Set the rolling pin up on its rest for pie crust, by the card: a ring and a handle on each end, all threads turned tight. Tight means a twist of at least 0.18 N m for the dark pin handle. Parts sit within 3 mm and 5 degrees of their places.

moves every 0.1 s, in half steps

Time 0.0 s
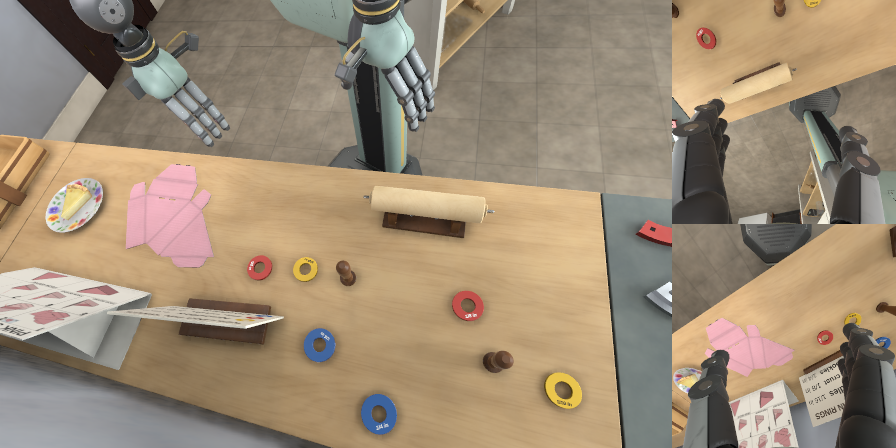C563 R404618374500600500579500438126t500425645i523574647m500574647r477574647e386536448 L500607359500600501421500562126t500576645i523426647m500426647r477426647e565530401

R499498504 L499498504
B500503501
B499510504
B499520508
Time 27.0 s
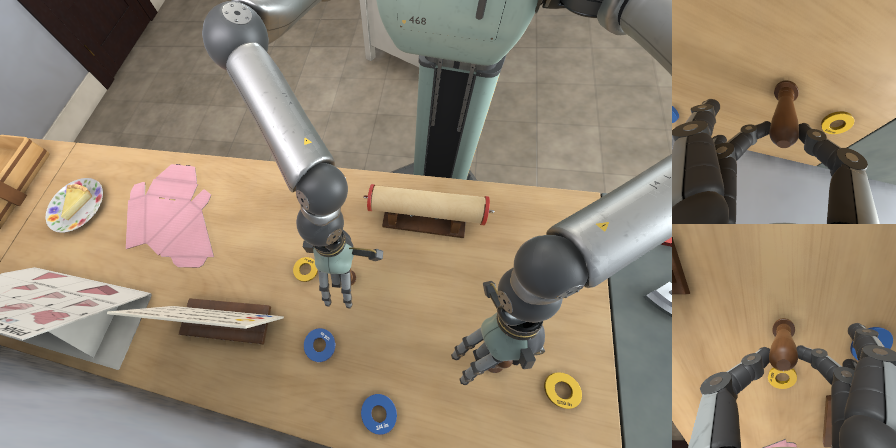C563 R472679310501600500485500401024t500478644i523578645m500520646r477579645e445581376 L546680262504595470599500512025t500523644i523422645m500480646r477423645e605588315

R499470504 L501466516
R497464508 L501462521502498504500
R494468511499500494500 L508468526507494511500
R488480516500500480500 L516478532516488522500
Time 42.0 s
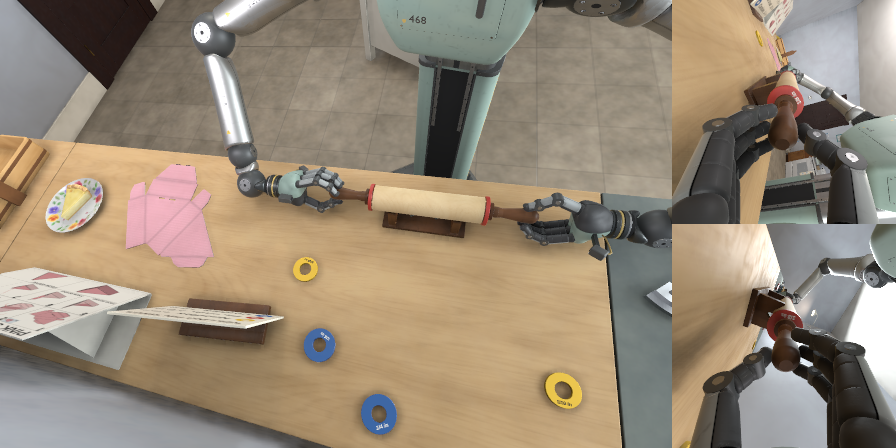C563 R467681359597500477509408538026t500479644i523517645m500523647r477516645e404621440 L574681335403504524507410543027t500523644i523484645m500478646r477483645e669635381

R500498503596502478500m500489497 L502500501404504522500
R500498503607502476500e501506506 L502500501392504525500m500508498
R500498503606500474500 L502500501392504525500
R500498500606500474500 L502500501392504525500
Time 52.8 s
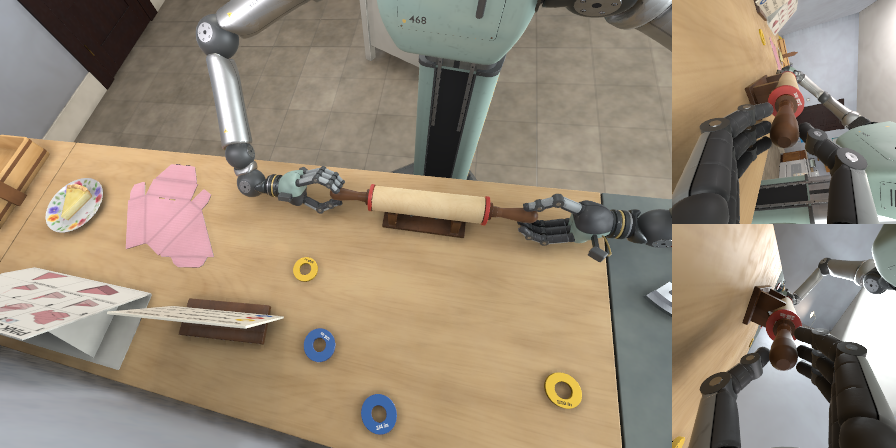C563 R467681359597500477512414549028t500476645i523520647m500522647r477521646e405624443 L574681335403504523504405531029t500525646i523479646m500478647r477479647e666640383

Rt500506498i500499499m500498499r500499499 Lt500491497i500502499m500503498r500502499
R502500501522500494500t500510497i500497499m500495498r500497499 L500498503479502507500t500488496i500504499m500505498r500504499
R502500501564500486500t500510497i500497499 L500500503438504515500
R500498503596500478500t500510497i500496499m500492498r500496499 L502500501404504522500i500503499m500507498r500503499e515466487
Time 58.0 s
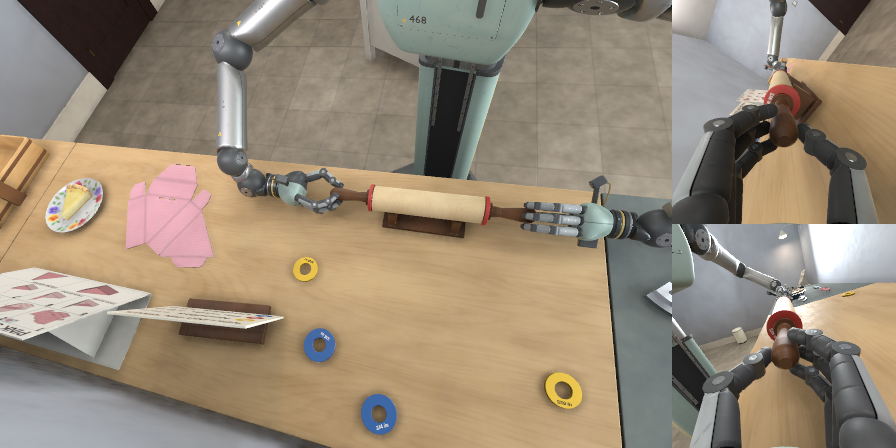C563 R467681359597500477478531408026t500479644i523513645m500523647r477512645e409634444 L574681335403504523513592538026t500522644i523484645m500478647r477487645e673621374

R502500501608500475500t500506498 L500498503392504525500
R500500500608500475500t500503499m500496499e510516487 L500500503392506525500t500495499m500506499e498470473
R500500500606500474500t500501500i500499500m500499500r500499500 L499500502393506524500t500499500m500501500
R502500501565500485500t500500499i500499500m500501500r500499500 L500500503433502514500t500501500i500499500m500500499r500499500
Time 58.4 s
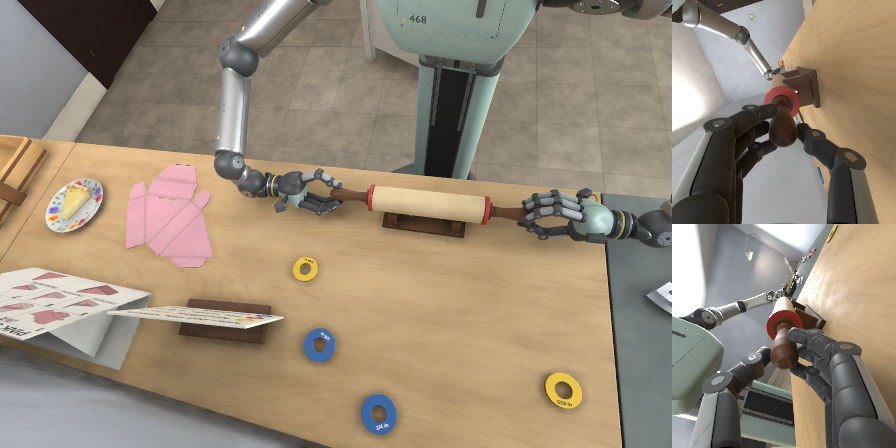C563 R467680359597500477489587452027t500478645i523514645m500523647r477513645e412639443 L574681335403504523496595468027t500522645i523484645m500477647r477487645e672615369

R500500503481500505500t500500499i500501500r500501500 L500500503518498496500t500501500m500500499
R502500501417500519500t500500499m500502500 L500498503583496481500t500502500i500498500m500500499r500498500
R502500501394500526500i500502500m500502500r500502500 L499498502606496474500t500502500i500498500r500498500
R499498502392500525500t500496500i500505500m500505500r500505500 L500498503606496474500t500505500i500495500m500496500r500495500
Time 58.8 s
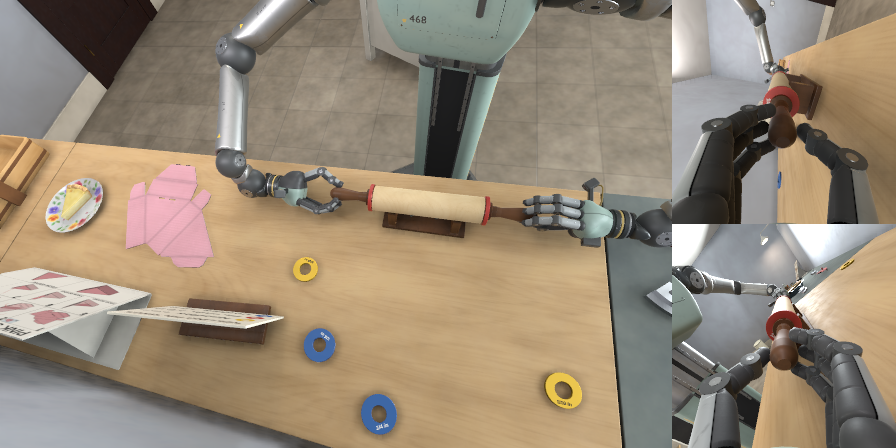C563 R468681359597500477480549415031t500476644i523515645m500525647r477514645e410637443 L574682335403504523509598520031t500524645i523482645m500475646r477485645e673618372

R499498502392498525500t500493501i500511501m500506500r500512501 L502498501606496474500t500505500i500492501m500495500r500490501
R499498502391500527500i500511501m500503499e485472503 L500498503608496475500m500496500r500490501
R500498503394500526500t500496500i500508501m500500499r500508501 L499498502607494476500i500495501m500499500r500492501
R500498503392500525500t500499500r500504501 L500498503608494475500i500497501m500501500
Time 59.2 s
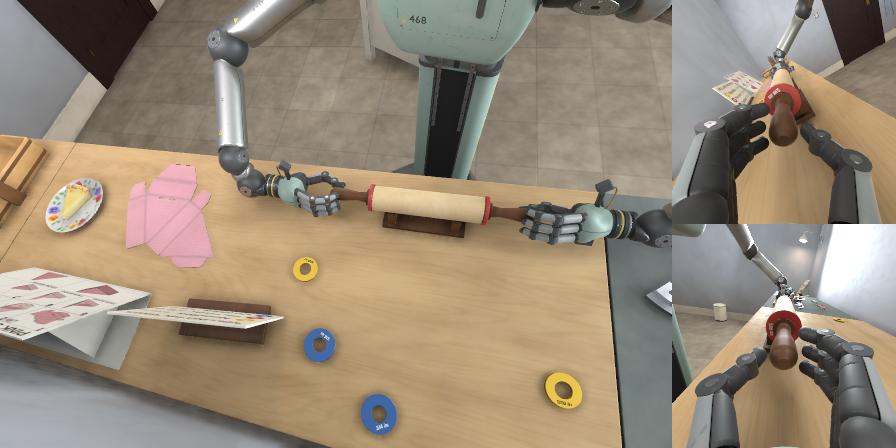C563 R467681359597501477478478405040t500471645i523525646m500529646r477525646e408631444 L574682335403504523521558578039t500528645i523475646m500471646r477475646e672624376

R500498503392498525500m500499500 L500498503606496474500e493526509
R500500503392500525500r500502500 L499498502608496475500
R500500500394500526500r500501500 L499498502608496475500i500499500
R500500503392500525500 L500498503608496475500
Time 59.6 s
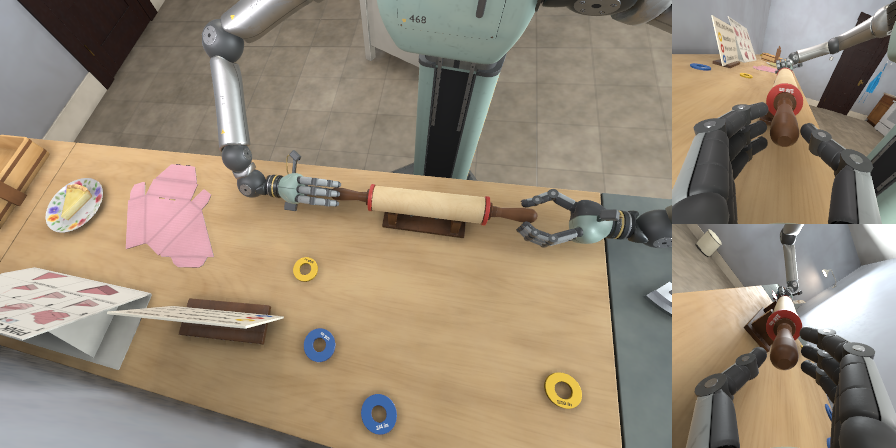C563 R467681359597501477491408461040t500470645i523527646m500528646r477527647e406628444 L574681335403504523521469593039t500529645i523473647m500472646r477473646e670631380

R500498503392500525500 L500498503605496475500
R500498503391500527500t500503500i500498500m500497500r500497500 L500498503608496475500t500497500i500504500m500503500r500502501e488530509
R499498502394500526500t500505500i500496500m500495500r500495500 L500498503608496475500t500495500i500505500m500505500r500504501
R499498502413500521500t500505500r500495500 L502498501589496480500i500505500
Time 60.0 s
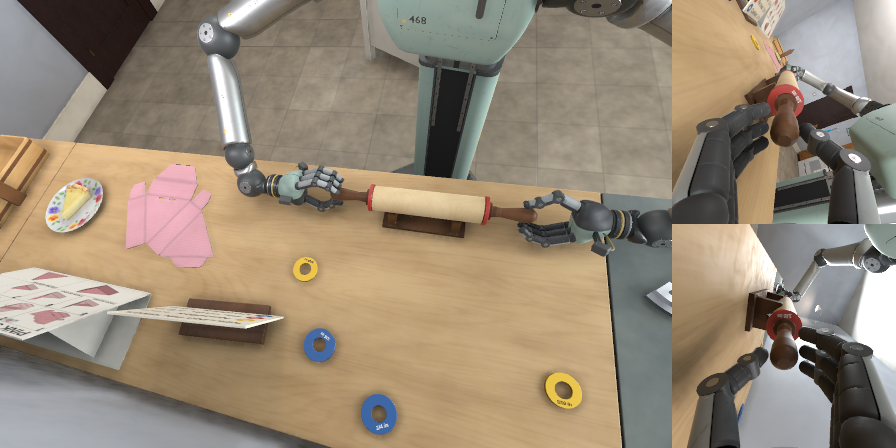C563 R467681359597500477508405531035t500472645i523525646m500525646r477525647e405625443 L574681335403504523509413549034t500527645i523476647m500475646r477475647e667638382

R502498501457500510500t500505500i500496500m500495500r500495500 L499498502543498490500t500496500i500505500m500504500r500505500
R502500501488500503500t500505500i500496500m500495500r500495500 Lt500501500i500505500m500504500r500505500
Rt500505500i500496500 Lt500501500i500503500m500504500
R500498503t500503499i500501500m500499499r500499499 L502500501t500497499i500500499m500500499r500501499
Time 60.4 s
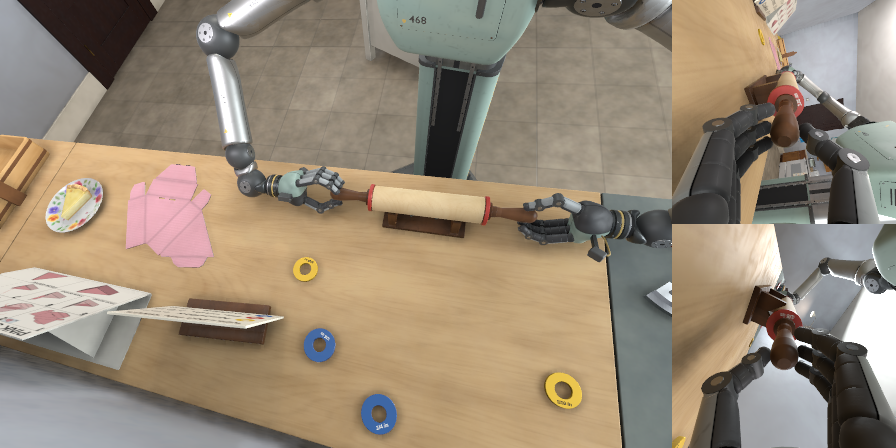C563 R467681359597500477512414549028t500477645i523520646m500522647r477519647e405624443 L574681335403503523504405531029t500526645i523481647m500479647r477481647e666640383

R500498503522500494500t500506498i500499500m500496499r500498499 L502498501479502504500t500492498i500501499m500502499r500502499
R500498503565500485500t500509497i500497499m500494498r500497499 L500498503436502514500t500488497i500503499m500504499r500504499
R500498503596500478500t500509497i500497499r500497499e503508500 L500500503404504522500r500503499
R500498503605500475500t500510497i500496499m500492498r500496499 L500500503395504525500i500504499m500506499r500503499
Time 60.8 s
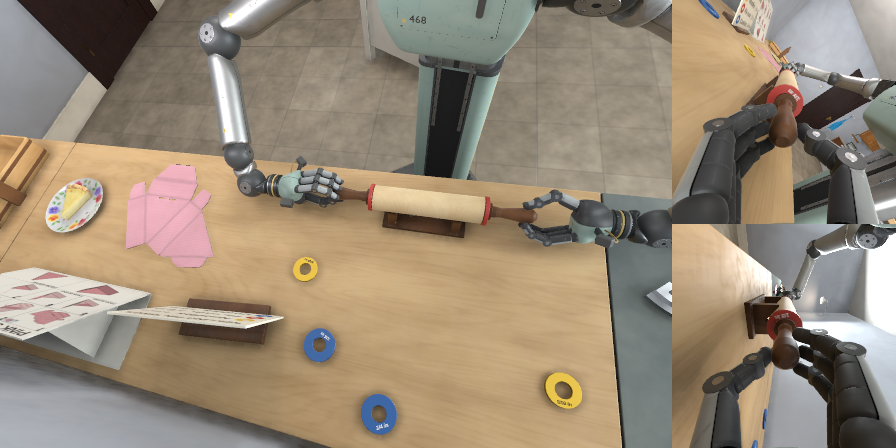C563 R468681359597501477501400499026t500479644i523518645m500523647r477516645e405625444 L574681335403504524515434573027t500522644i523483646m500478646r477484646e668637382

R500500500606500474500m500491498 L500500503392504525500t500491497m500508498r500503499
R500500500606500474500 L502500501392504525500e513462483
R499498502608500475500i500498500m500490498 L502500501392506525500i500502500
R499498502607500476500r500499500 L500500500392506525500t500491497
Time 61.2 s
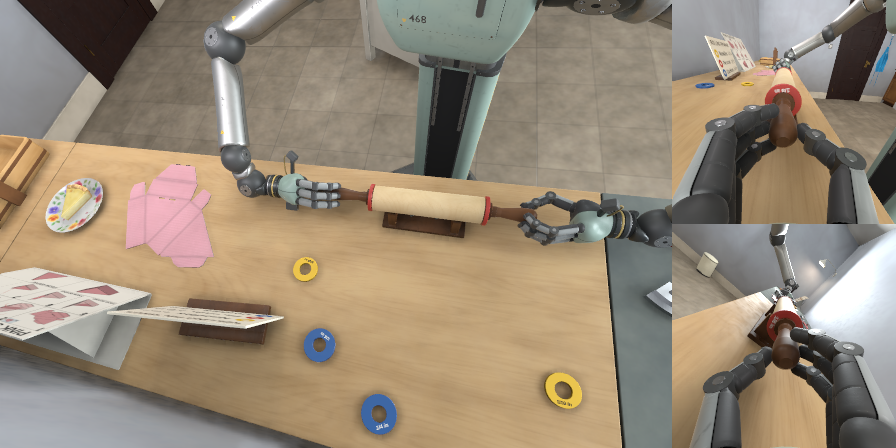C563 R467681359597500478483434427026t500479644i523516645m500523647r477514645e407629444 L574681335403504524524512596026t500522644i523486645m500478646r477486645e671629378

R500498500608502475500m500489497 L500500500391504527500
R502498501605502475500 L500498500394504526500
R500498503606500474500e506514495 L500498500392504525500
R500500500609500473500 L500498500390504524500
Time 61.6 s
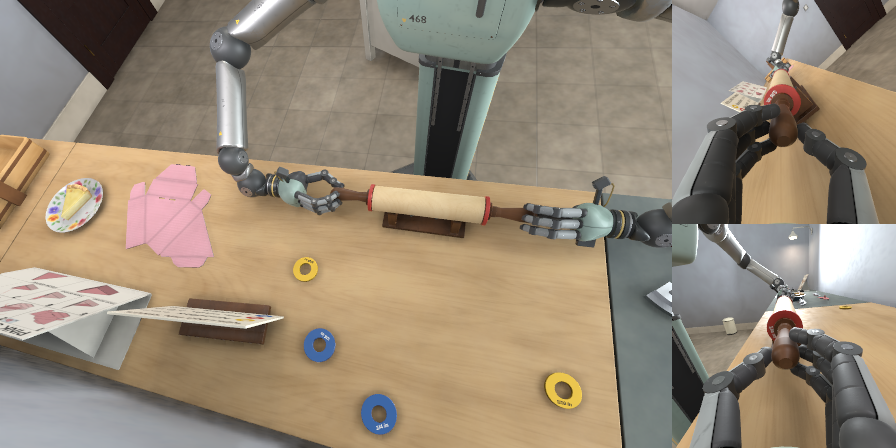C563 R467681359597500477477511403026t500479645i523515645m500523647r477513645e408633444 L574681335403504523516582556026t500522644i523487645m500478646r477486645e672622375

R500498500605500475500t500508498m500490498 L500498503393504524500
R500500503607500476500 L500498503392506525500
R500500500608500475500t500505499m500495499 L500498503392506525500t500495499m500505499
R500500500609502473500t500501500m500499500 L500500503392504525500t500500499m500501500
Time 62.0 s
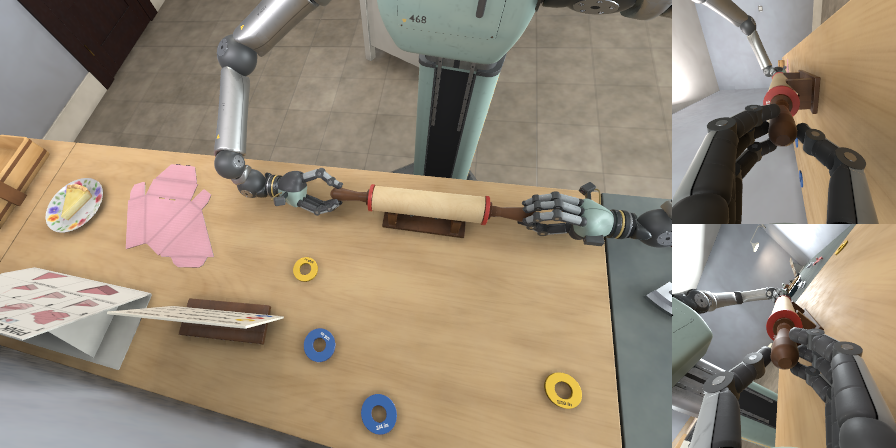C563 R467681359597500477487581443026t500478645i523515645m500522647r477513645e411638443 L574681335403504523499597478027t500521644i523487645m500477647r477486645e673616371

R500500503566502483500t500500499i500501500m500501500r500501500 L500500503434502517500t500501500i500499500m500501500r500499500
R502500501481500505500t500500499 L500498503519500495500t500502500m500500499
R500498500416498521500t500500499i500502500m500502499r500502500e486476499 L499498502582496480500i500498500r500498500
R502498501394498526500t500500499i500502500r500502500 L499498502606496474500t500502500i500498500m500499500r500498500e501520516
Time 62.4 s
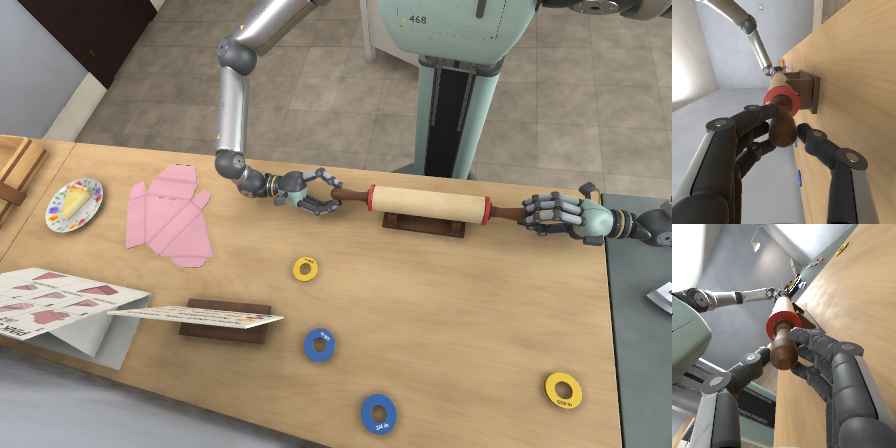C563 R467681359597500477485574434029t500477645i523516645m500524647r477514645e411638443 L574681335403504522501599489030t500523644i523486645m500476646r477485645e673617371

R500500503392500525500t500496500i500505500m500505500r500505500 L500498503608496475500t500505500i500495500m500496500r500495500
R500500503392500525500t500493500i500509501m500506500r500510501 L500498503608496475500t500505500i500490501m500494500r500490501
R500500503392500525500t500492500i500509501m500503500r500510501 L500498503608496475500i500490501m500496500r500490501
R500498503391500527500t500497500r500508501 L502498501608496475500i500492501m500499500r500493501
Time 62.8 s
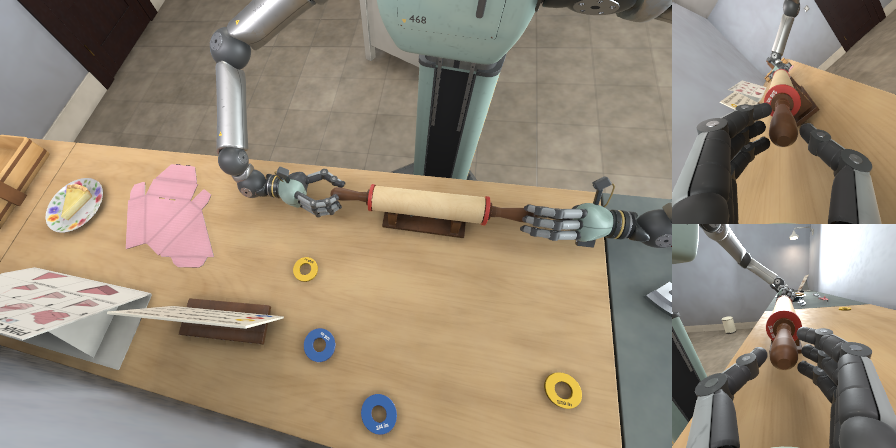C563 R468681359597500477477489403041t500470645i523525646m500528647r477524646e408633444 L574681335403504523520567572039t500528644i523476646m500471646r477476646e672623375

R499498502394500526500m500499500 L500498503606496474500m500502501r500496501e495526514
R499498502392498525500i500502501 L500498503606496474500
R500498503392498525500 L500498503606496474500m500501500
R500498503394500526500i500501500 L499498502608494475500
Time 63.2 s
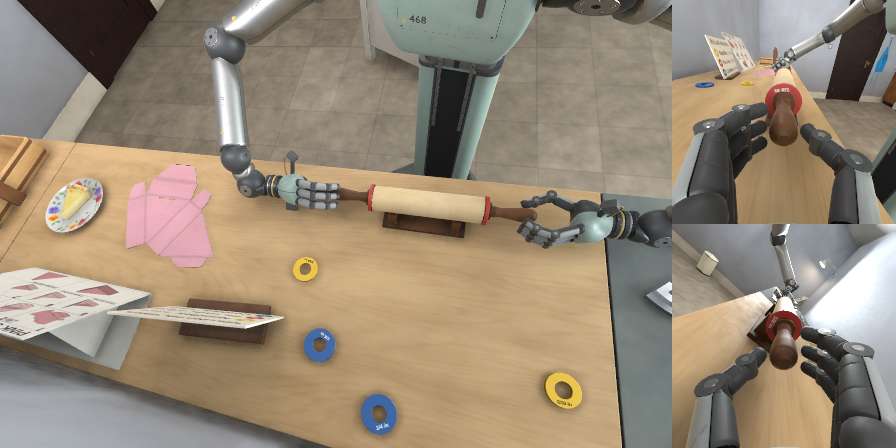C563 R467681359597500477487418444040t500470645i523527647m500528647r477527646e407629444 L574681335403504524523489597038t500528644i523473646m500473647r477473647e671629378

R500500503394500526500 L500498503608494475500
R500498503392500525500e493480492 L500498503605496475500e487530507
R500498500392500525500t500503500i500496500m500497500r500498500 L499498502608496475500t500498500i500502500m500503500r500503500
R500500500394500526500t500505500i500495500m500495500r500496500 L500500500608496475500t500496500i500504500m500505500r500505500
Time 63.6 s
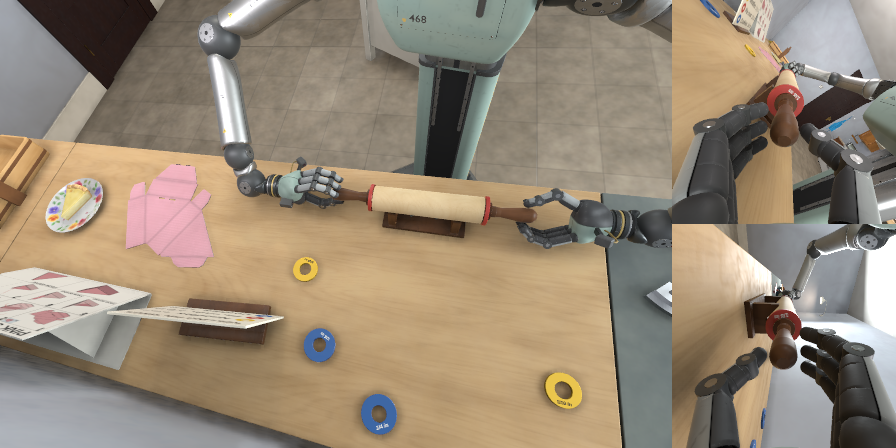C563 R467681359597500477505402521037t500471645i523526647m500526647r477526646e405625443 L574681335403504523511419557036t500528644i523474646m500474647r477474647e668637382

R500500503413500521500m500495500 L500498503587496479500m500505500r500505500
R500498503456500511500t500505500i500495500m500495500r500496500 L500498503543498490500t500496500i500504500m500505500r500505500
Rt500504500i500495500m500495500r500496500 Lt500496500i500504500m500505500r500505500
Rt500504500r500496500 Lt500501500i500504500r500503500
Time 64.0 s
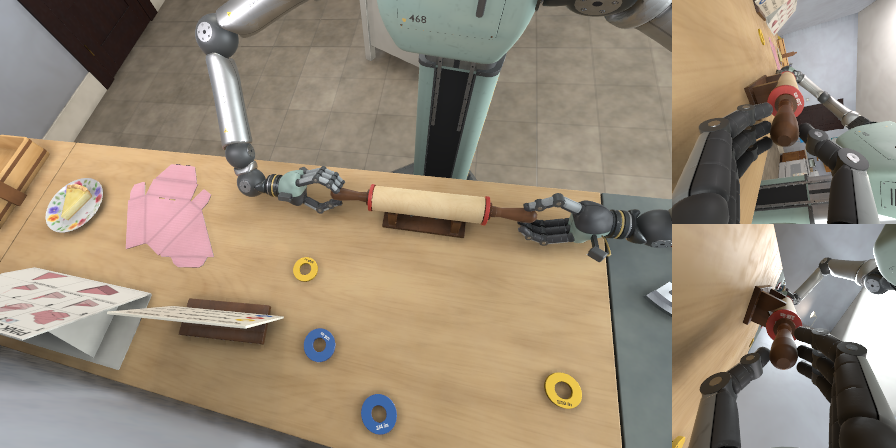C563 R467681359597501477513414549028t500476645i523520647m500522647r477521646e405623443 L574681335403503523504405531028t500525645i523479646m500479647r477480647e666641383

Rt500501500i500500499m500499500r500501501 Lt500498500i500499500m500501500r500501500
R500498503516500495500t500508497i500497499m500495498r500498499 L500498503482502504500t500490497i500502499m500504498r500503498
R500498503551500486500t500517493i500493497m500489496r500493497 L500498503447502512500t500480493i500507498m500509497r500508497e512478491
R500500503579500480500t500526488i500488496m500484495r500488496 L502498501423502518500t500473488i500512496m500514495r500512496
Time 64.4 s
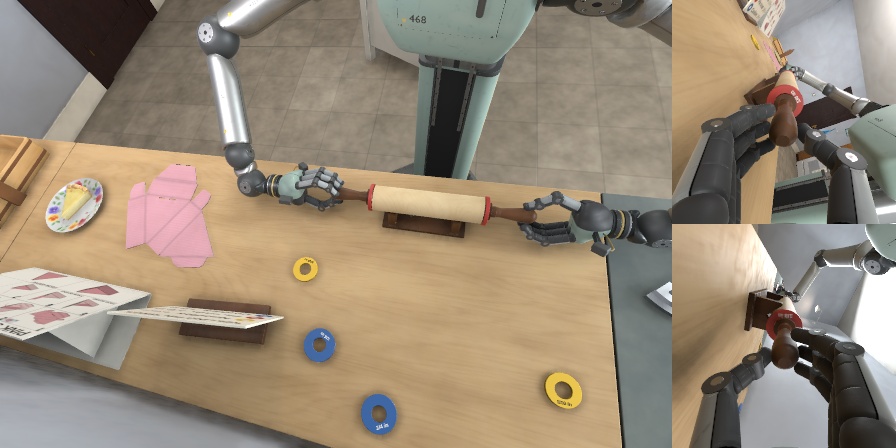C563 R467681359597500477508406533026t500479644i523517645m500522647r477518645e405624443 L574681335403503524509412548026t500522644i523482645m500478647r477484645e667638382

R500500503587500479500m500483494 L502500501411504520500t500476489m500516495
R499500502589500480500t500520491i500493498m500479493r500494498 L500500500411504520500t500477489i500509497m500521493r500508497
R498498499589500480500t500520491i500495499m500474491r500495499 L501500498410504521500m500524493
R498498499589500480500i500497499m500473491r500497499 L501500498412504523500t500478490m500525492r500503499
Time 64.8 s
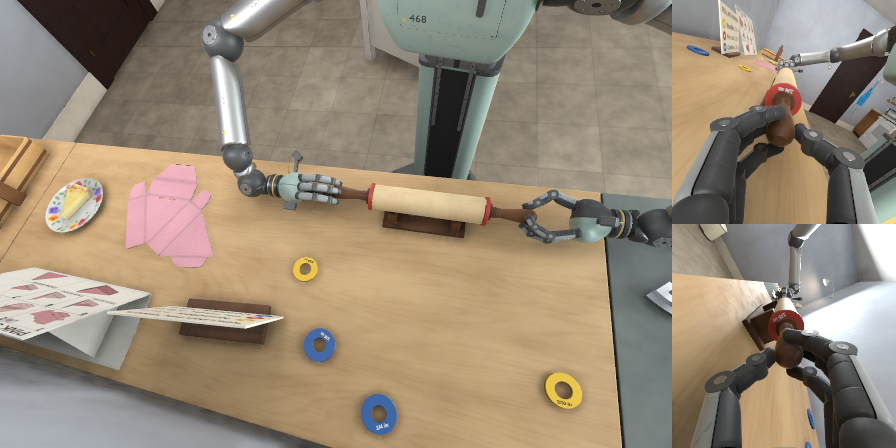C563 R468681359597500477491409460024t500484643i523508643m500526647r477508642e406627444 L574681335403504524521471593024t500518643i523493642m500476647r477495641e670633380

R497500500590500479500t500521491i500497500m500472491r500497500 L500500500410504521500i500502500m500526492
R500500500590500479500m500471490r500498500 L500500500410504521500
R500498500589500480500e502508497 L500500500410504521500
R500498500573500484500i500499500m500468489 L500500500427502516500
